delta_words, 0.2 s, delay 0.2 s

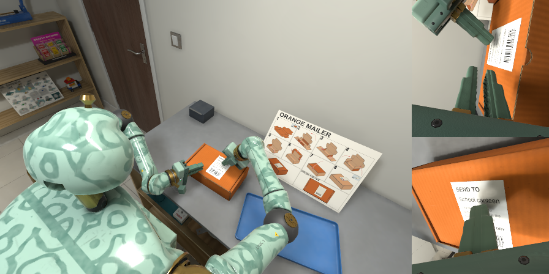R 105 739 570, -41 86 29, 71 50 -50, 0. L -8 713 525, 83 17 53, -14 99 -9, 10. Base. Camera 1657, 2 71 70, 100 -2 0

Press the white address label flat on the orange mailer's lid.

R left 4 down 9 near 4 tipleft 1 L left 15 up 12 away 13 cw 3 B500500500
